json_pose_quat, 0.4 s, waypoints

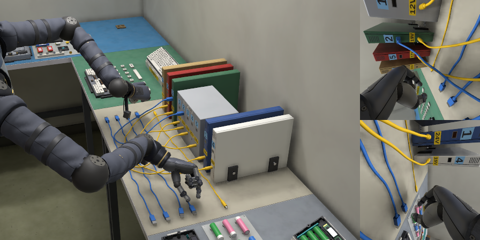R 603 -338 54, 8 -75 -66, 100 10 1, 10, tips 15 29 125, 15 65 126, 6 43 74, -10 41 66, -22 39 59. L 607 285 80, 4 75 -66, -100 5 0, 11, tips 15 -29 124, 15 -65 126, 7 -43 74, -10 -41 66, -21 -39 60. Base. Camera 167 -1375 983, 31 81 -50, 94 -35 1
{"right": {"position": [0.603, -0.338, 0.054], "rotation": [0.309, 0.612, 0.673, -0.276], "gripper": 0.010, "thumb": [0.015, 0.029, 0.125], "index": [0.015, 0.065, 0.126], "middle": [0.006, 0.043, 0.074], "ring": [-0.010, 0.041, 0.066], "little": [-0.022, 0.039, 0.059]}, "left": {"position": [0.607, 0.285, 0.080], "rotation": [0.299, -0.628, 0.659, 0.286], "gripper": 0.011, "thumb": [0.015, -0.029, 0.124], "index": [0.015, -0.065, 0.126], "middle": [0.007, -0.043, 0.074], "ring": [-0.010, -0.041, 0.066], "little": [-0.021, -0.039, 0.060]}, "base": [0.000, 0.000, 0.000]}

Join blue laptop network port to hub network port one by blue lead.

{"right": {"position": [0.603, -0.338, 0.044], "rotation": [0.300, 0.629, 0.658, -0.285], "gripper": 0.009, "little": [-0.021, 0.039, 0.059]}, "left": {"position": [0.601, 0.289, 0.046], "rotation": [0.290, -0.647, 0.641, 0.294], "gripper": 0.010, "thumb": [0.016, -0.029, 0.124], "middle": [0.007, -0.044, 0.074]}}
